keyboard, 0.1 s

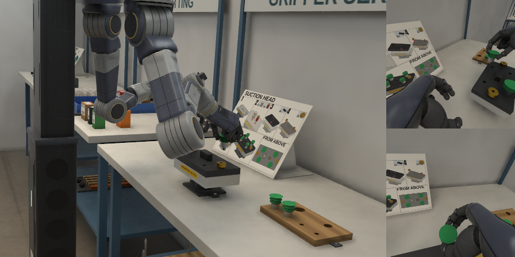R 123 333 1453, 4 85 53, 100 0 -7, 28, tips 15 24 124, 24 68 125, 6 67 125, -10 43 56, -22 42 51. L 25 365 1689, -9 80 -59, -99 0 15, 44, tips 15 -18 124, 23 -76 125, 6 -76 125, -10 -40 66, -22 -39 60. Base. Camera 514, 1 21 98, 100 -6 0

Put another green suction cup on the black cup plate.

R> a12 f2 w18 x15 L> x1
